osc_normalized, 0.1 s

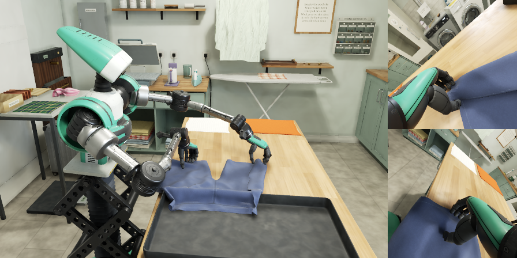R 347 132 163, 1 0 -100, 23 97 0, 49, tips 15 13 124, 21 77 125, 4 76 125, -12 75 122, -27 78 109. L 701 175 165, 4 0 -100, -100 0 -4, 39, tips 16 -19 124, 21 -73 125, 4 -72 125, -12 -72 122, -28 -76 109. Base. Camera 518 -1240 879, -9 93 -37, 100 9 0

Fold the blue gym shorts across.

[0.000, 0.000, 0.000, 0.000, 0.000, 0.000, 0.36, 0.000, 0.000, 0.000, 0.000, 0.000, 0.000, 0.000, 0.000, 0.000, 0.000, -0.010, 0.000, 0.000, -0.007, 0.000, 0.000, 0.000, 0.000, 0.000, 0.000, 0.000, 0.34, 0.000, 0.000, 0.000, 0.000, 0.014, -0.001, 0.000, 0.009, 0.000, 0.000, 0.012, 0.000, 0.000, 0.010, 0.000, 0.000, 0.000, 0.000]
